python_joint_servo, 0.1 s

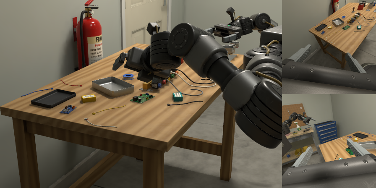R joints 54 48 -30 108 -50 33 -112, 520 -152 259, 6 100 -7, 100 -5 5, 110. L joints 88 125 -56 135 -47 25 -102, 326 494 290, 80 -33 -50, -54 -76 -37, 110. Torso joints 637. Base. Camera -459 1269 634, 66 -67 -35, -71 -70 -1
right.servo_j([0.936, 0.834, -0.528, 1.884, -0.872, 0.568, -1.949])
right.gripper.move(0.110)
left.servo_j([1.543, 2.177, -0.979, 2.356, -0.823, 0.433, -1.780])
left.gripper.move(0.110)
torso.move(0.637)
base.move(0.000, 0.000, 0.000)

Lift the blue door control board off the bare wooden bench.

right.servo_j([0.939, 0.830, -0.532, 1.878, -0.874, 0.567, -1.952])
left.servo_j([1.541, 2.172, -0.983, 2.352, -0.823, 0.430, -1.783])
base.move(0.003, 0.000, 0.014)
